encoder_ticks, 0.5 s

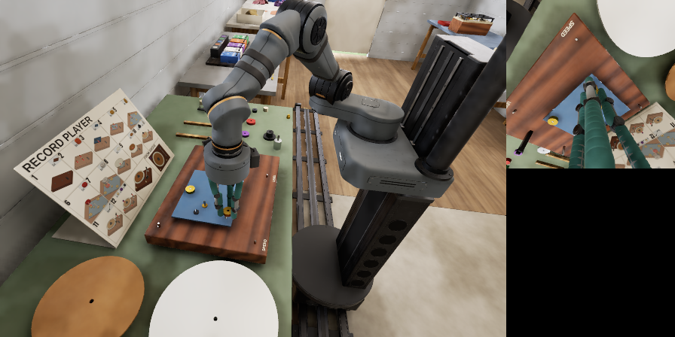R joints 19 -73 42 84 -17 62 -139, 458 296 121, 0 0 -100, 7 100 0, 25. Torso joints 743. Base. Camera 370 729 651, 5 -75 -66, -99 -12 6
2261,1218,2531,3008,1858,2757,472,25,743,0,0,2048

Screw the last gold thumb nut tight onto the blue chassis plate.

2274,1220,2541,3015,1864,2738,464,0,743,0,0,2048
